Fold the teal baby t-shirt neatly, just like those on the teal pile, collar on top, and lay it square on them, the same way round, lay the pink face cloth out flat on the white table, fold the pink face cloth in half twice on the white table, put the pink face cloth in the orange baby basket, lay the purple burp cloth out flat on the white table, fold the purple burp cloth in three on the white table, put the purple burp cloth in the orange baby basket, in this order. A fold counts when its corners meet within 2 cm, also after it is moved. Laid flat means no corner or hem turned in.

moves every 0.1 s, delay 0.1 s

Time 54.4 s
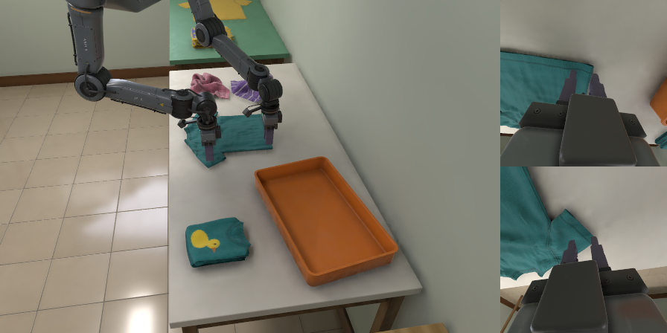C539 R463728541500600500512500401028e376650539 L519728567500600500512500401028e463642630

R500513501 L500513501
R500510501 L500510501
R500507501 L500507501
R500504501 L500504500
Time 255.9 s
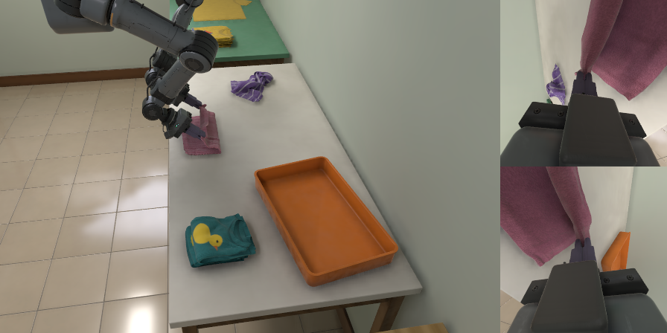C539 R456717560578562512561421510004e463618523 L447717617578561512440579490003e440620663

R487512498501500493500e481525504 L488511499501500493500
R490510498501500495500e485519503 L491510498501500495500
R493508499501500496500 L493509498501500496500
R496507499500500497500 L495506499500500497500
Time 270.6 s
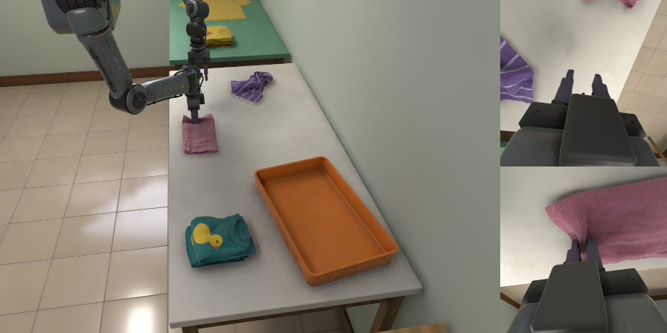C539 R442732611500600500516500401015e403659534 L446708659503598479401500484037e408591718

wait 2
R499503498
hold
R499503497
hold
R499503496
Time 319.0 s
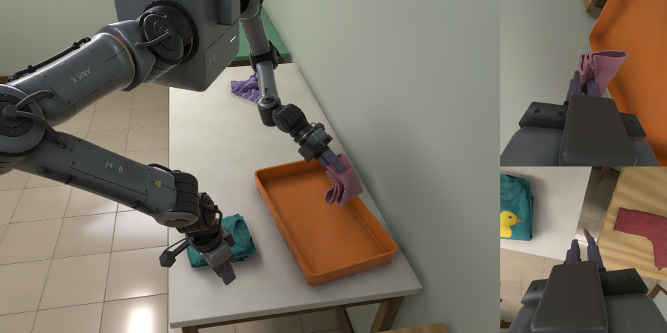C539 R488689384525597504557488419018e421570353 L566685471567547443464588531013e512649587

L497501486501505500500
L496501485500506500500
L495501483500507500500
L495502482501507500500
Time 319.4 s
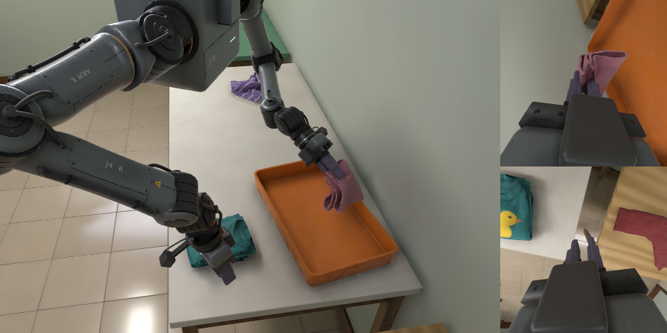C539 R488689384525597504557488419018e421570353 L564686464562548437467588534013e514650585

L495503481501507501500
L494503479501508501500
L494504478501510500500
L494505477501511500500
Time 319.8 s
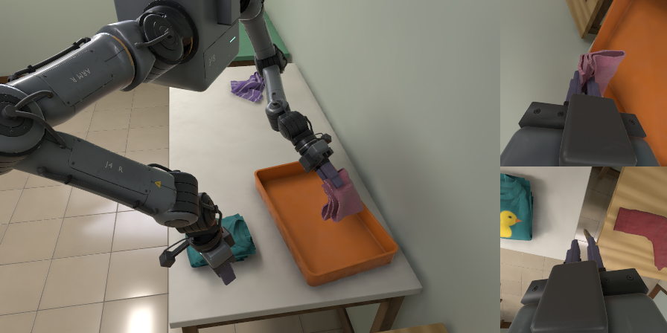C539 R488689384525597504557488419018e421570353 L562687455554549431470587539013e518651581

L495505477501511501500
L495507477501511501500
L496509478501511500500
L496511478501510500500
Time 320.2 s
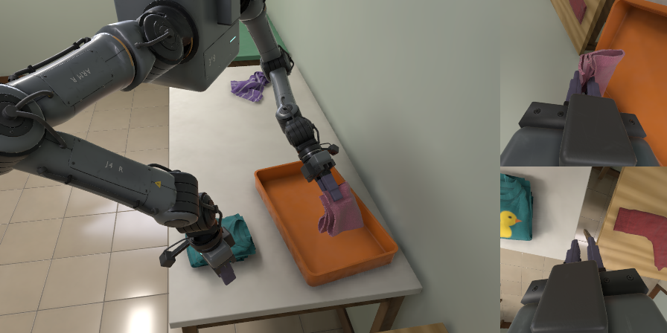C539 R488689384525597504557488419018e421570353 L560690445542550424476587544013e523651576

L497516477501508501500
L498521478502507501500
L498523482502507500500
L497523487502507500500
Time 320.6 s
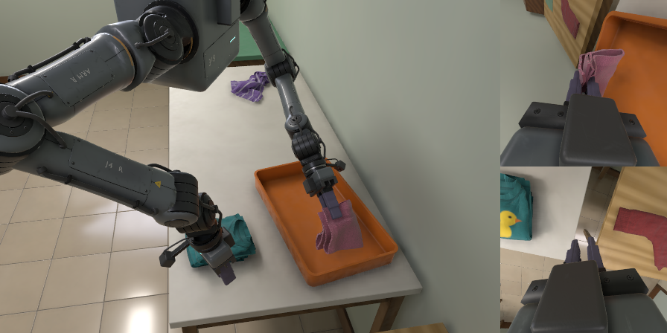C539 R488689384525597504557488419018e421570353 L558698435532552421481585548013e527652568

L497521496501505500500
L497519503
L496519509500501500500
L496517512499501499500
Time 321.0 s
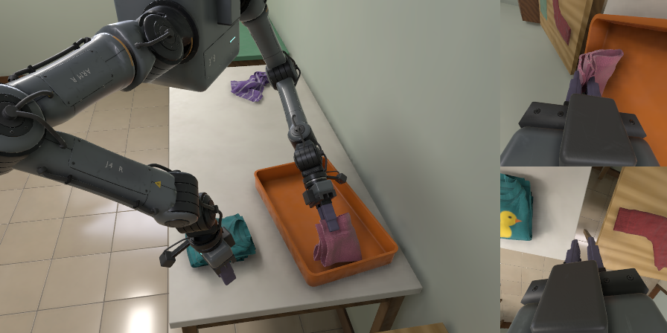C539 R488689384525597504557488419018e421570353 L557707434527552419483585550013e527653564

L496516515
L496515515
L495515515499500500500
L495515516
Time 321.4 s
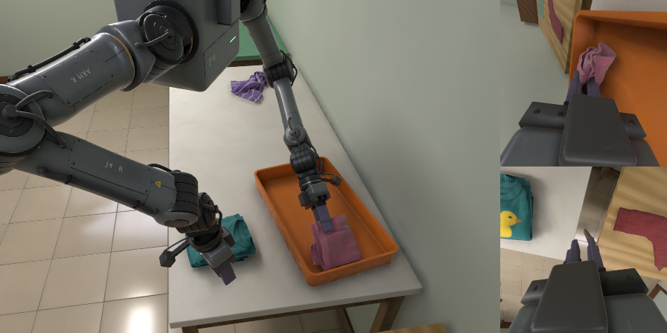C539 R488689384525597504557488419018e421570353 L555715441527551418484586548013e524653568

L495513516
L495511513499500499500
L497509510
L497508509
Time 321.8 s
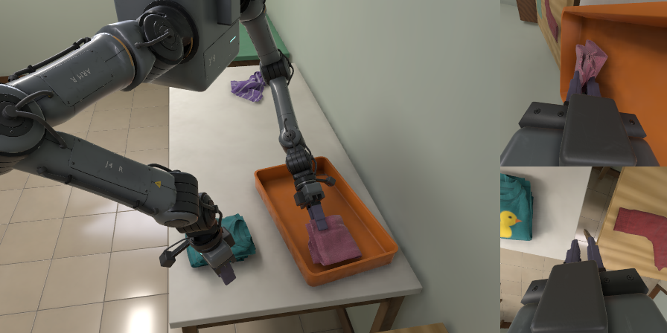C539 R488689384525597504557488419018e421570353 L553720446527550418484587547013e522653571

L497507508
L498506507
L499504505499500499500
L499503504
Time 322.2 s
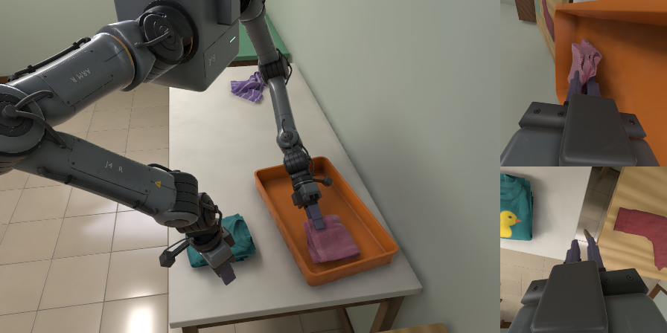C539 R488689384525597504557488419018e421570353 L552723450527550418484587547013e521653573

L498504504
L499504504
L499503503
L499502502
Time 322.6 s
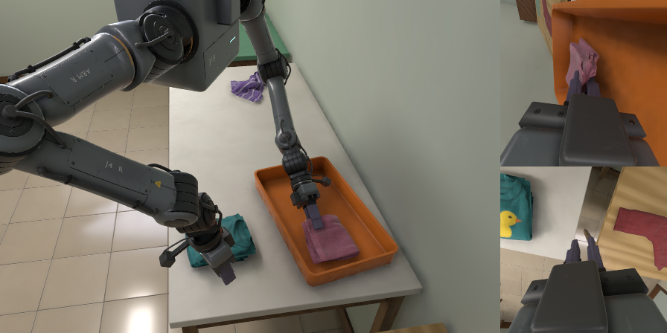C539 R488689384525597504557488419018e421570353 L552724451528549417485587546013e520653574

hold
L500501501
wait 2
L501500499
L501500497
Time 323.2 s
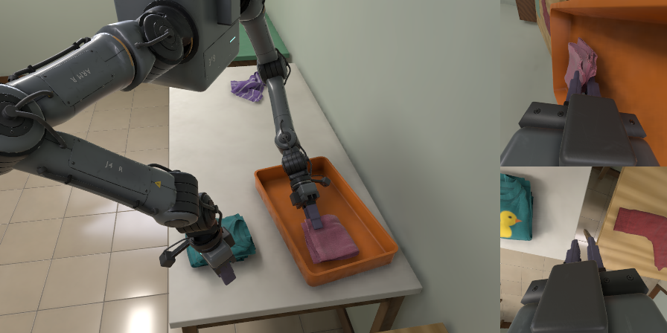C539 R488689384525597504557488419018e421570353 L551725452528549417485587546013e520653574

L502500496
L502501495
L503501493
L503501492
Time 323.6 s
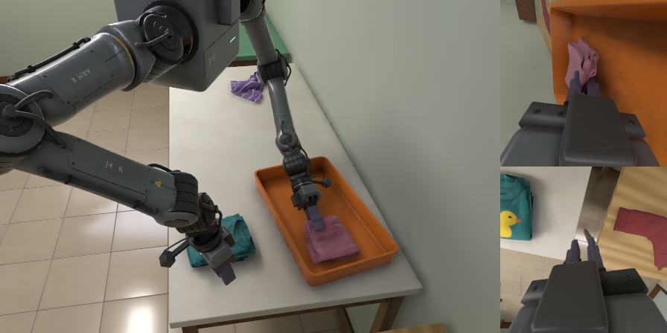C539 R488689384525597504557488419018e421570353 L552725450528549417485587546013e520653573

L504502491
L505501490
L505500488
L506501488499500500500
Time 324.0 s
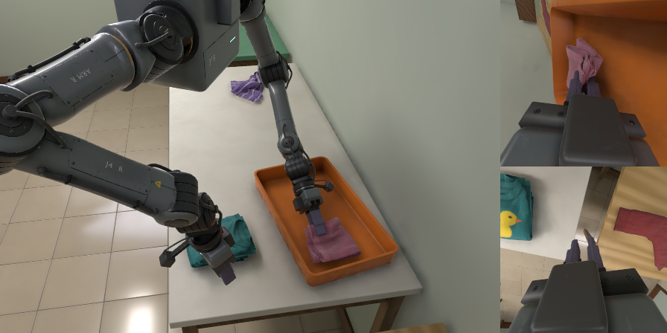C539 R488689384525597504557488419018e421570353 L554726446528549417485587546013e521654569

L504500491
L502501495
hold
L499501501
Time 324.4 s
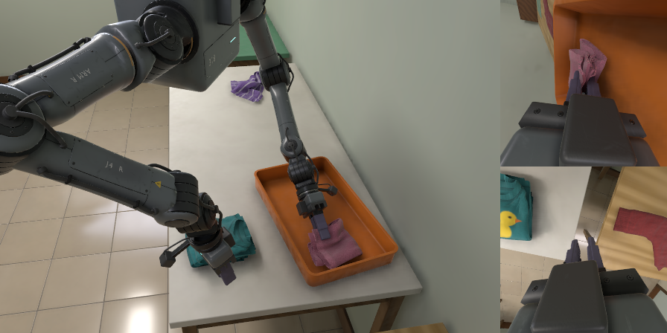C539 R488689384525597504557488419018e421570353 L556726442528548417485588545013e522655565

L499501503
L498502503
L498502503
L498501503
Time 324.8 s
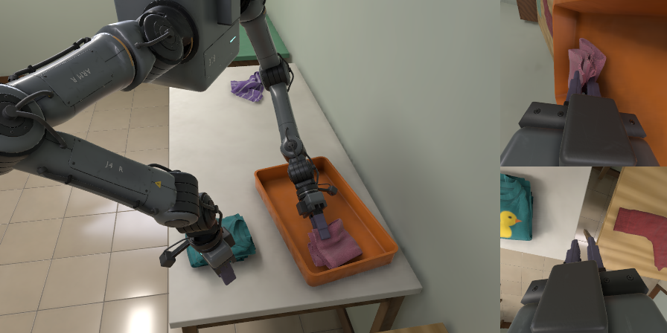C539 R488689384525597504557488419018e421570353 L556726443528548417485588545013e521655565

hold
L498501501
hold
hold
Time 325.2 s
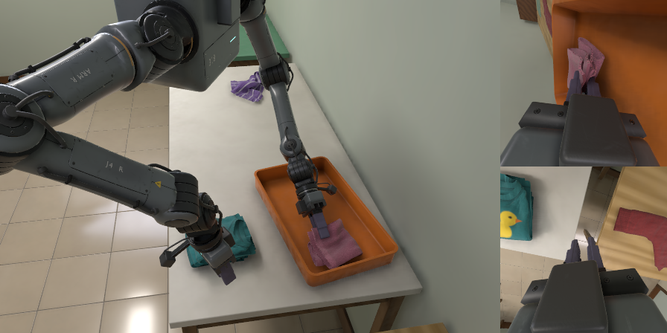C539 R488689384525597504557488419018e421570353 L555726444528548417485588546013e521655566

L499501499500500500515
hold
hold
hold
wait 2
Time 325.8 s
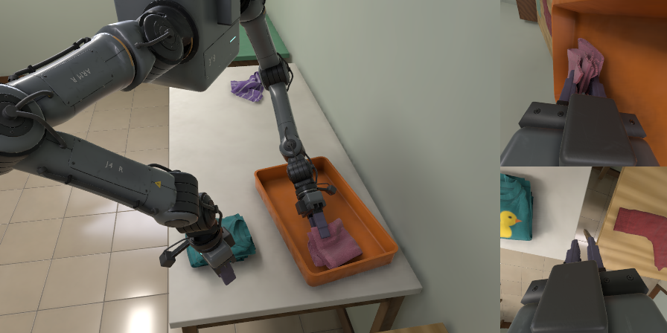C539 R488689384525597504557488419018e421570353 L555726444528548417484588545028e521655566

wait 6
L499500501
hold
L499500502
L498500505
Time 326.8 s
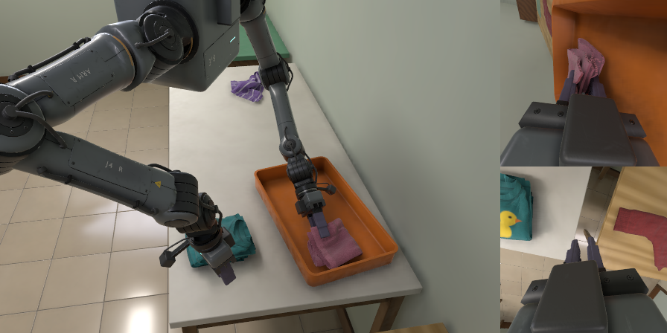C539 R488689384525597504557488419018e421570353 L555726444528548417485588546028e521655566

L497500510
L496499514
L495498516
L495498517501501500500
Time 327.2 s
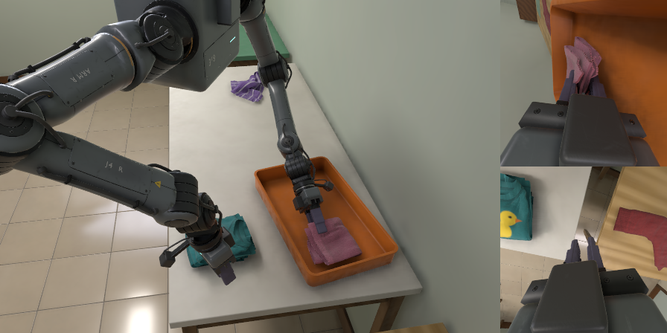C539 R488689384525597504557488419018e421570353 L553726449528548417484588546028e520654570

L495497517
L495496515502500501500
L495495513503500501500
L495493510504500501500
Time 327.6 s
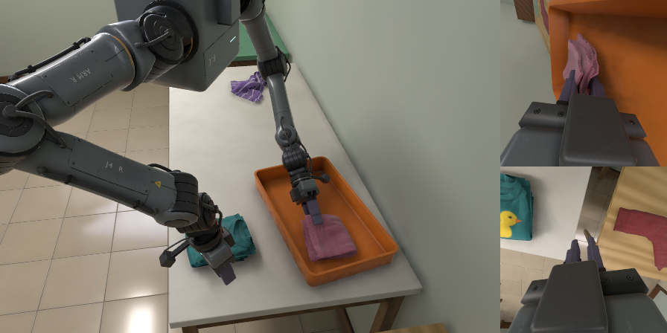C539 R488689384525597504557489419018e421570353 L551724456527551418484586548028e520652577

L495491508506500502500
L495488506507500502500
L495486504506500502500
L495487503506500502500
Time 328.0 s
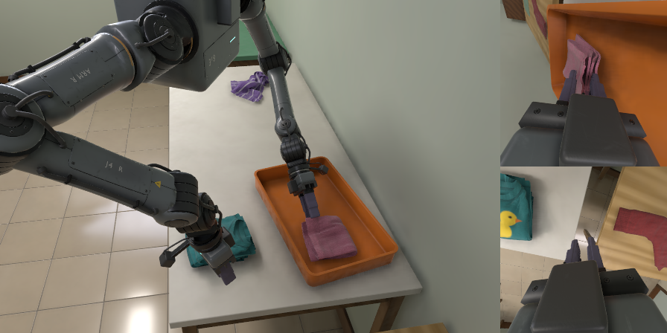C539 R488689384525597504557488419018e421570353 L549719459526558423482581556028e521649582

L495488502505500502500e507495504
L496488501504500502500
L497490501503500501500
L497491501503500501500
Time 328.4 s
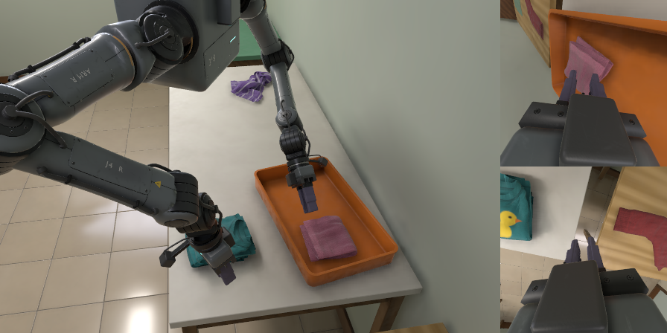C539 R488689384525597504557488419018e421570353 L547714460524565427480576561028e523647585

L497492500503500501500
L499494500
hold
hold
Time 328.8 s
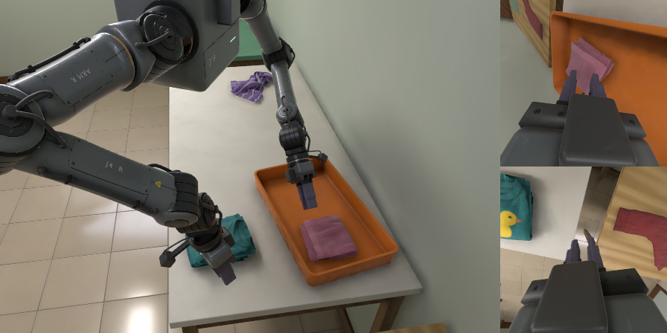C539 R488689384525597504557488419018e421570353 L546711461524567429479574564028e524646585

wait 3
L500500499
hold
L500500499
hold
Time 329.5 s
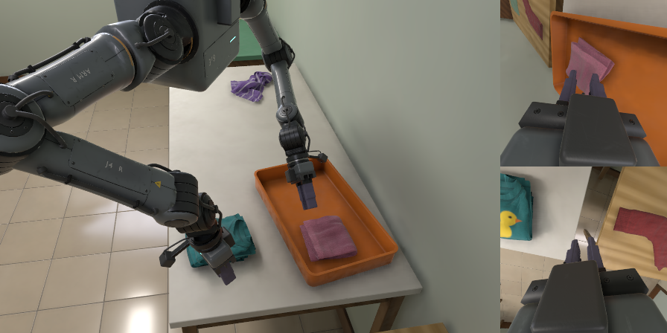C539 R488689384525597504557488419018e421570353 L546711460523567429479574563028e524646585

hold
L501500495501500500500
L503499490503500501500
L504499486504500502500
L505499484505500502500
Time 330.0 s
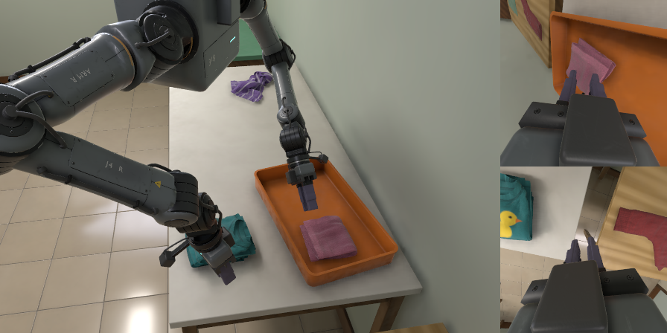C539 R488689384525597504557488419018e421570353 L546711458523568431478573565028e525647582

L506499482506500502500
L506499479506500502500
L507500476508500502500
L507501473509500503500
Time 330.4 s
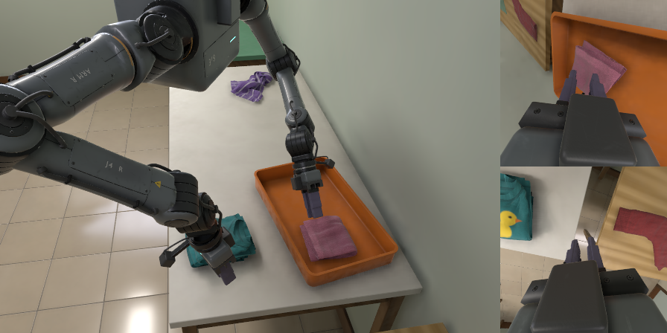C539 R488689384525597504557488419018e421570353 L549711450521575437476567571028e528650572

L508501472510500503500
L509503472510500503500
L509508470509500503500
L508515470509500503500
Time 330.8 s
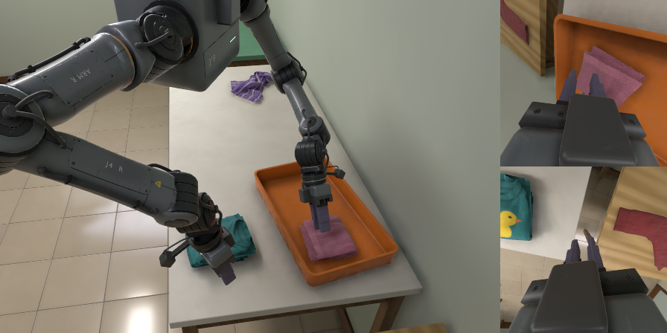C539 R488689384525597504557488419018e421570353 L552712438517584448474555580028e532652553

L506518477508500503500
L504517486507500502500
L502515495504500501500
L500513499
